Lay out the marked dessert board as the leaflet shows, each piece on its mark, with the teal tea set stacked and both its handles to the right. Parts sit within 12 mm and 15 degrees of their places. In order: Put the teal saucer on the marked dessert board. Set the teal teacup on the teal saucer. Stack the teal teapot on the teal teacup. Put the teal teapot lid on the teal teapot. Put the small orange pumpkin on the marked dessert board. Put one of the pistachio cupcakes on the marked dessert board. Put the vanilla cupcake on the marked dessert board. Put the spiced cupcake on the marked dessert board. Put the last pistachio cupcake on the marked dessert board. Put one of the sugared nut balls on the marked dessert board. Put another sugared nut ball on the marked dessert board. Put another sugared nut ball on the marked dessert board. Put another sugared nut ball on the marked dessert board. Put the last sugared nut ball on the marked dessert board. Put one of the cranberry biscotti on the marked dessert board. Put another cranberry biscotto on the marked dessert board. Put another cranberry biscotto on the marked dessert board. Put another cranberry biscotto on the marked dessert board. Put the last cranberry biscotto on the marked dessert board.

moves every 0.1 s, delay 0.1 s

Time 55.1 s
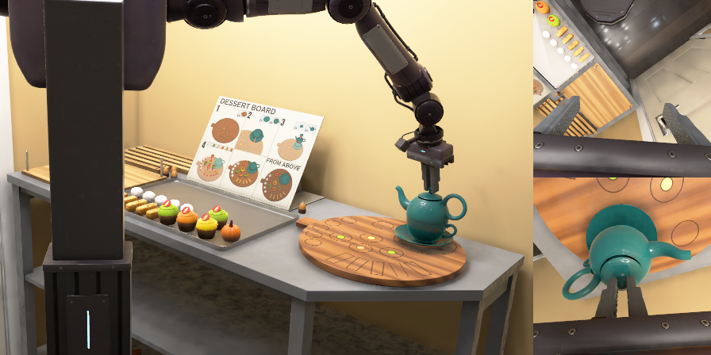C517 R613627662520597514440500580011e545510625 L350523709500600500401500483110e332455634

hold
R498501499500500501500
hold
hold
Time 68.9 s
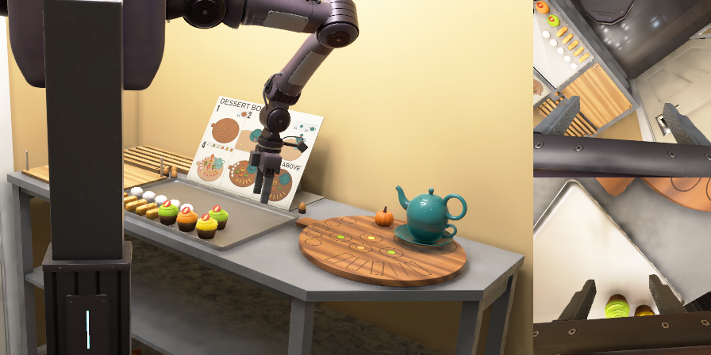C517 R506645682488599497525500403070e542525637 L350523709500600500401500483110e332455634

R449498495498494506500
R459501497499495504500
R471506496499497503500
R485504497
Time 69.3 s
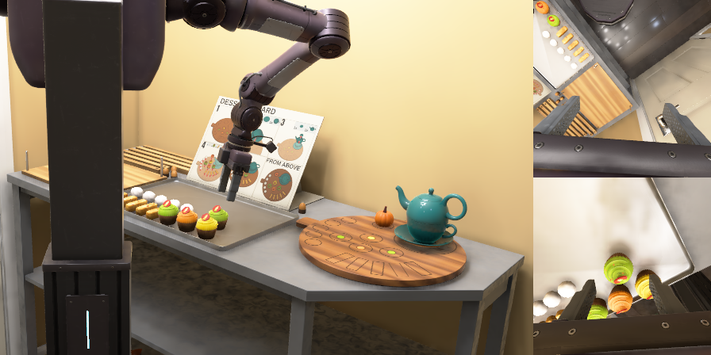C517 R481644680479597492536500407070e539532643 L349523709500600500401500483110e332455634

R496501498
hold
hold
hold
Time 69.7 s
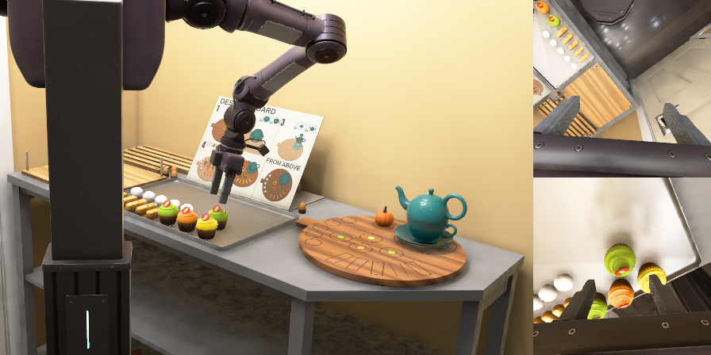C517 R477645679478597491536500407070e538535644 L350522709500600500401500483110e332455634

hold
R500499500500499500500
R500500501
R500500500
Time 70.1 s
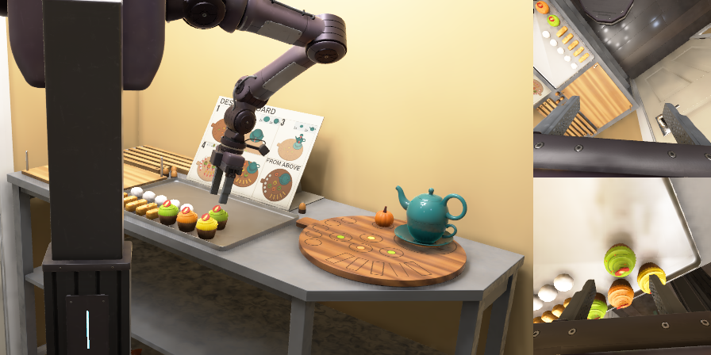C517 R478645680478597491537500407070e538535644 L350523709500600500401500483110e332455634

hold
hold
hold
R499512499
R499526499
